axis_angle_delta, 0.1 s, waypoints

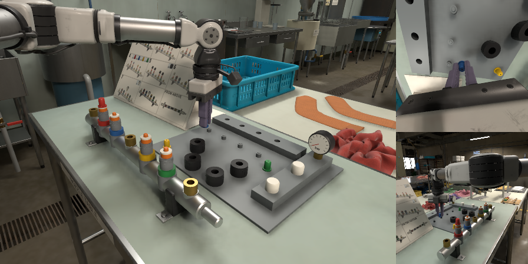R 787 63 57, -1 0 -100, -98 -22 0, 14. Base. Camera 262 -335 351, 70 56 -45, 63 -78 1

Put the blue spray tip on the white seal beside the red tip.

position: -6.7 3.4 3.3; rotation: -0.21 0.93 0.31 0.5; gripper: 0.9
base: 0.0 0.0 0.0
